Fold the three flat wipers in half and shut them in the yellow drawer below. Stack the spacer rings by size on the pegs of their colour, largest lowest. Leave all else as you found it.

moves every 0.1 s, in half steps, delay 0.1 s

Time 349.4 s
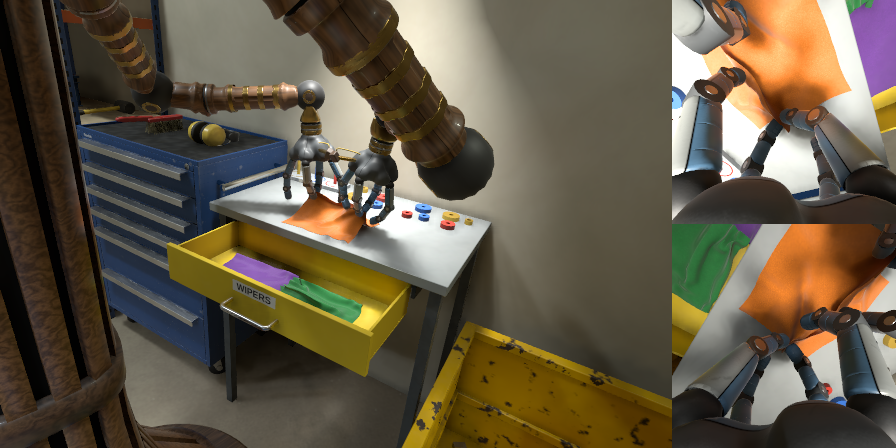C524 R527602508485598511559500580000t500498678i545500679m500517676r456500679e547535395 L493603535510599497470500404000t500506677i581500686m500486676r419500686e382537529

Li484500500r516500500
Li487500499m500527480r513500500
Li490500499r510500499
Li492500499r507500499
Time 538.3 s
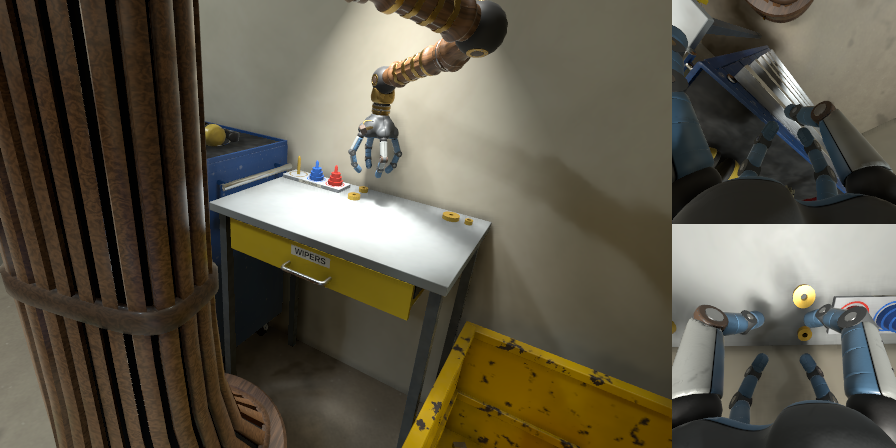C524 R543592579500600500478500598082t500449679i551500678m500551679r450500679e577485489 L362576563500600500457500410020t500514679i640500661m500474679r455500679e265491528

R570508457e518500454
R570510457e516502455
R568510457e513500458
R568508457e513496461
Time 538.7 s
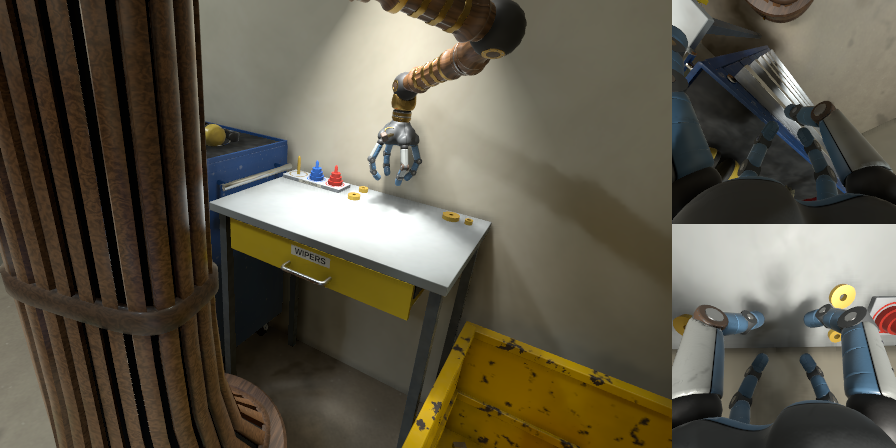C524 R558595570500600500478500598082t500449679i551500678m500551679r450500679e582485477 L362576563500600500457500410020t500514679i640500661m500474679r455500679e265490528

R567508456
R567508456
R568508457
R568510457e507498467
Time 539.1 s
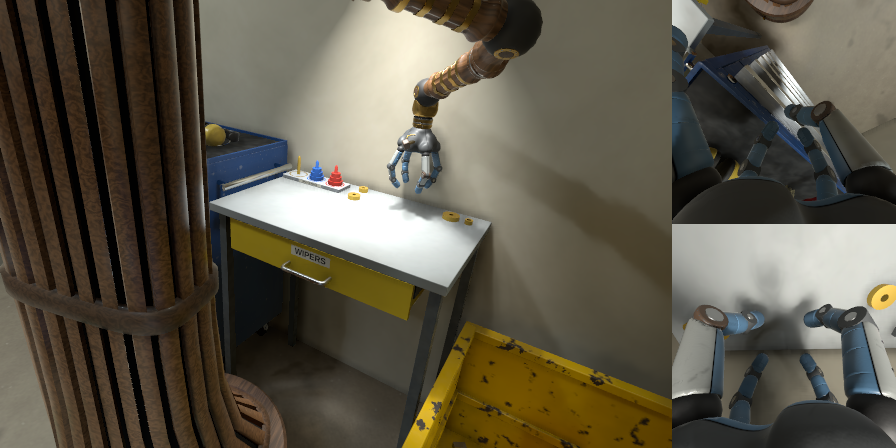C524 R573597561500600500478500598082t500449679i551500678m500551679r450500679e584485466 L362576563500600500457500410020t500514679i640500661m500474679r455500679e265491528

R567510456
R568508457
R567508456
R566510458e502502476
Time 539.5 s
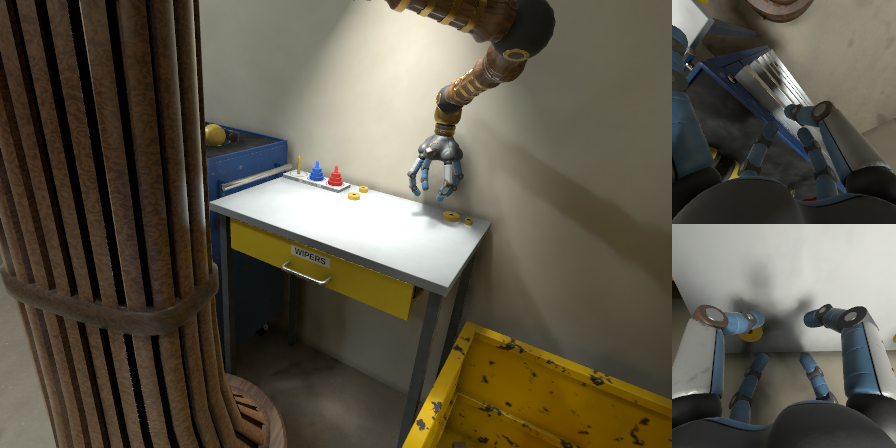C524 R589599552500600500478500598082t500449679i551500678m500551679r450500679e586485457 L362576563500600500457500410020t500514679i640500661m500474679r455500679e265490528

R558520465e500506488
R550532474
R533536486
R519534496
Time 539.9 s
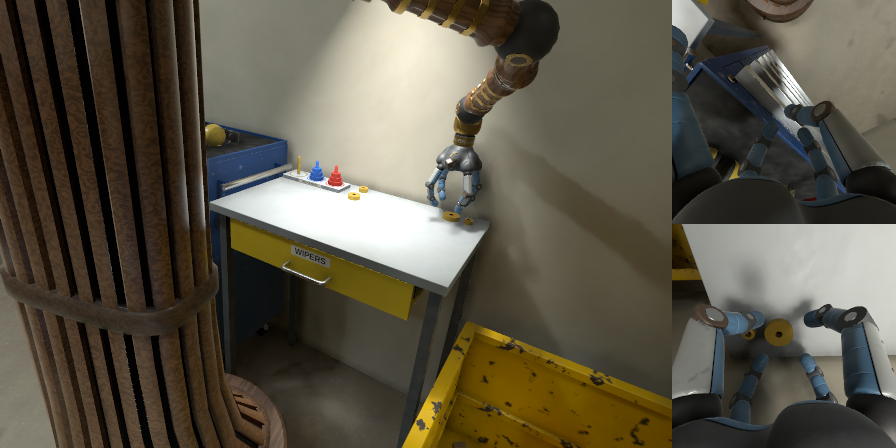C524 R601605545499600500478500598082t500449679i551500678m500551679r449500679e586487453 L362576563500600500457500410020t500514679i640500661m500474679r455500679e265491528

R506530499
R499524498
R497520499
R497516499
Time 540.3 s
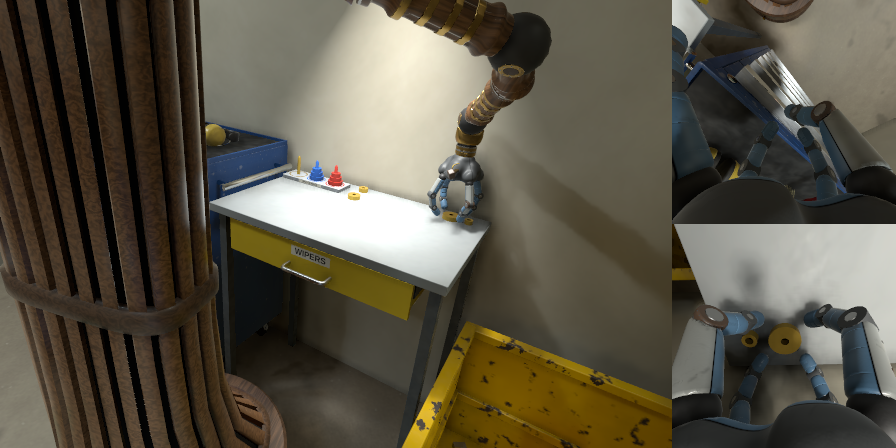C524 R603612545499600500478500598082t500449679i551500678m500551679r449500679e585492454 L362576563500600500457500410020t500514679i640500661m500474679r455500679e265490528

R499512498
R499508498
hold
hold
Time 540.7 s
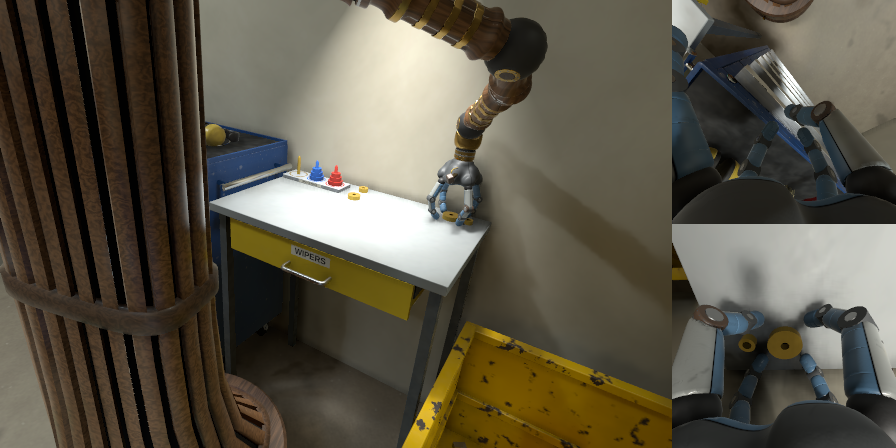C524 R603614545500600500478500598082t500449679i551500678m500551679r450500679e584494455 L362576563500600500457500410020t500514679i640500661m500474679r455500679e265490528

hold
hold
hold
R497498499
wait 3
Rt500505500i496500500m500495500r505500500
hold
Rt500505500i496500500m500495500r505500500
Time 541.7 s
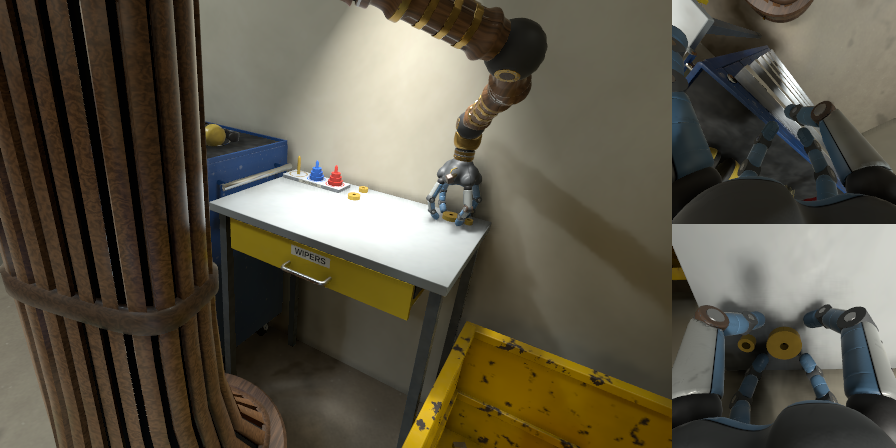C524 R603614545500600500478500598077t500452679i549500678m500549679r452500679e584494455 L362576563500600500457500410020t500514679i640500661m500474679r455500679e265490528

Rt500505500i496500500m500495500r505500500
Rt500505500i496500500m500495500r505500500
Rt500505500i496500500m500495500r505500500
Rt500505500i496500500m500495500r505500500
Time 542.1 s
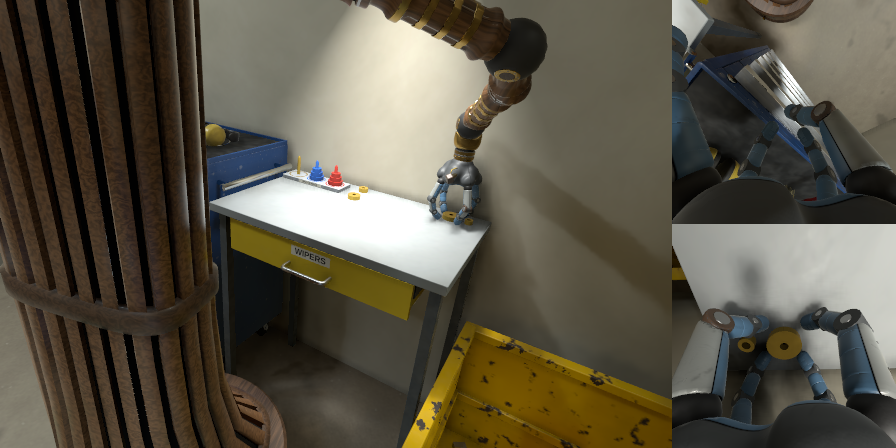C524 R603614545500600500478500598065t500458679i544500678m500543679r458500679e584494455 L362576563500600500457500410020t500514679i640500661m500474679r455500679e265490528

Rt500505500i496500500m500495500r505500500
Rt500505500i496500500m500495500r505500500
Rt500505500i496500500m499500500r500501500
R496498497t500505500i496500500m500501499r499500499
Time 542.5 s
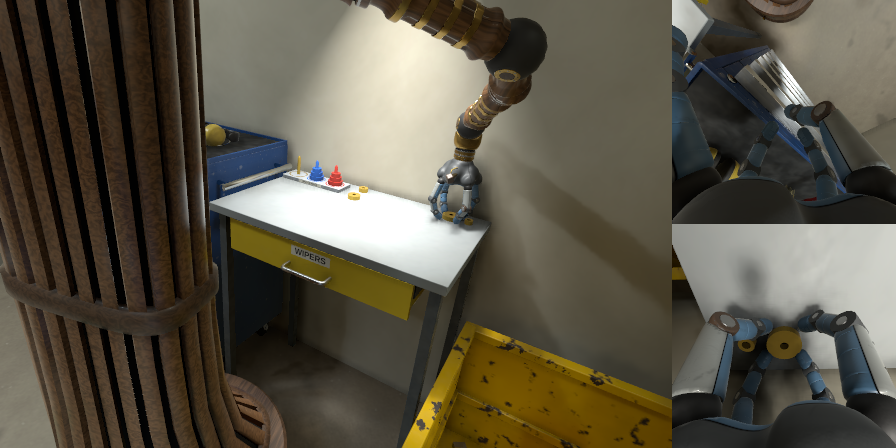C524 R603614545500600500478500598055t500465679i539500678m500539679r461500679e584494455 L362576563500600500457500410020t500514679i640500661m500474679r455500679e265490528

Rt500505500i496500500
Rt500505500i496500501
Rt500505500i496500500
Rt500499500i495500500
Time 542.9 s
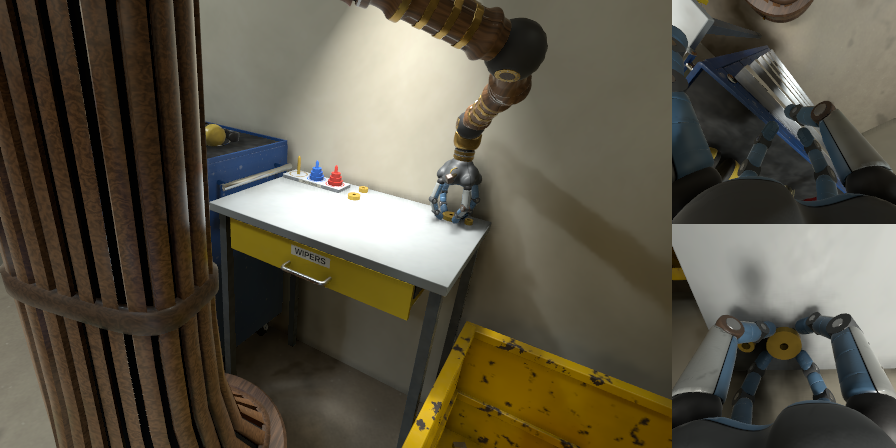C524 R603614545500600500478500598051t500470679i535500679m500541679r459500679e584494455 L362576563500600500457500410020t500514679i640500661m500474679r455500679e265490528

Rt500499499i494500499
Ri495500500m500501500
Ri495500500
Ri500499500m499500500
Rt500504498i495500497m500494498r506501498
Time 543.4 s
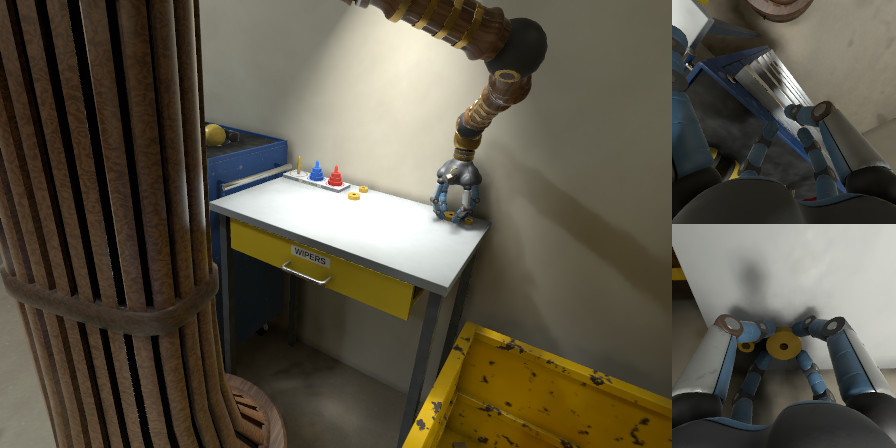C524 R602614545500600500478500598052t500470678i529500679m500541679r459499679e584494455 L362576563500600500457500410020t500514679i640500661m500474679r455500679e265490528

Rt500508497i489500494m500488496r512501496
Rt500510496i486500493m500486495r515500495
Rr514500495
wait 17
R499494498
R499488498
R499482498e504486507
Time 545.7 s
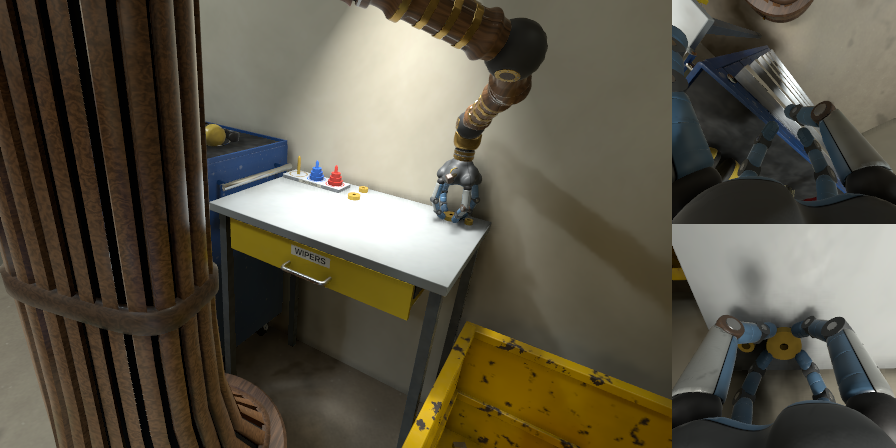C524 R603614545500600500478500598047t500472678i528500678m500539678r461500678e584494455 L362576563500600500457500410020t500514679i640500661m500474679r455500679e265490528

R497476499
R497470499
R499464498
R496460497
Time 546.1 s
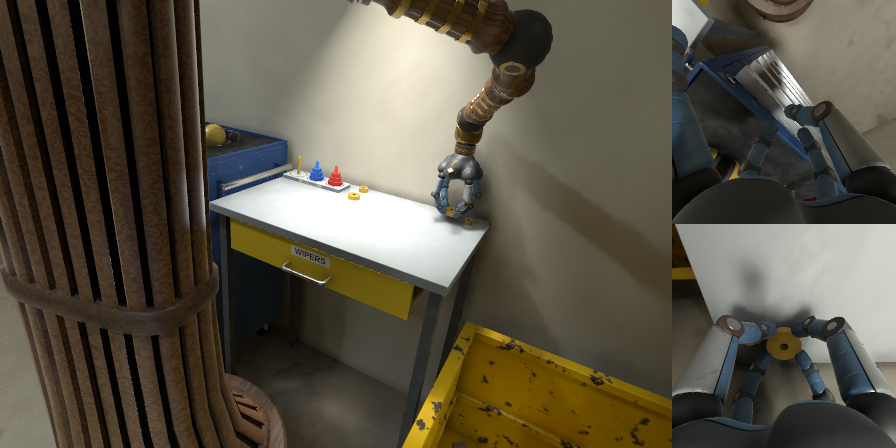C524 R602609545500600500478500598047t500472678i528500678m500539678r461500678e585491454 L362576563500600500457500410020t500514679i640500661m500474679r455500679e265490528

R493458499
R480454505i488499495
R466452512e506472510
R449464524e503478521
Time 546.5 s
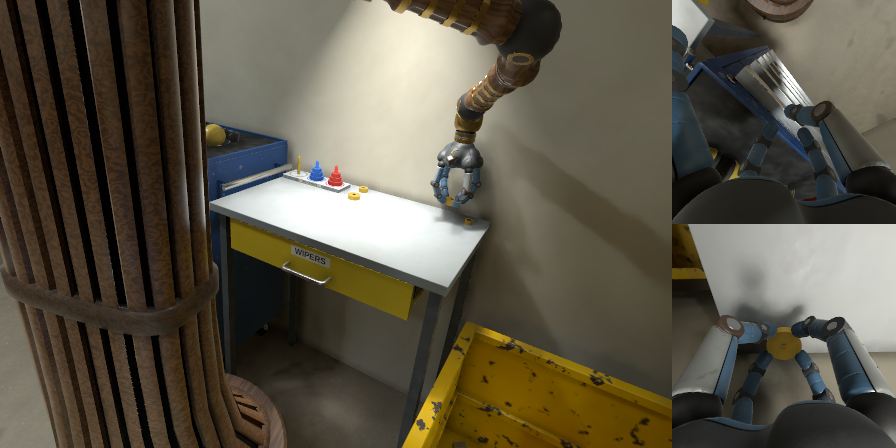C524 R600600546500600500478500598047t500472678i528500678m500538678r461500678e586486452 L363576563500600500457500410020t500514679i640500661m500474679r455500679e265490528

R437478531e500490532
R428486536e496498539
R428488536e495502540
R430488535e494502542
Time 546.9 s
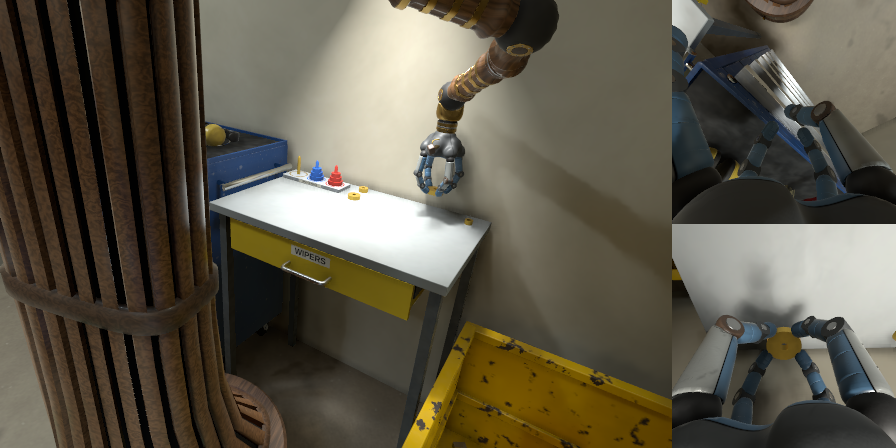C524 R586596554500600500478500598047t500472678i528500678m500538678r461500678e586483457 L362576563500600500457500410020t500514679i640500661m500474679r455500679e265491528

R428488536500498500500e493502541
R428486536e491502546
R430488535e490504547
R430488535e488506548
